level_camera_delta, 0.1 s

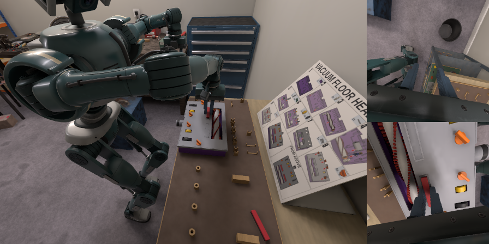R 91 439 562, -1 100 1, -99 -1 15, 11. L -51 342 889, 0 100 1, 99 0 -14, 40. Base. Camera 507, -3 66 75, 100 4 0

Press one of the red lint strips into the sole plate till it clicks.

R500506500500500500489 L500500500 B500500500
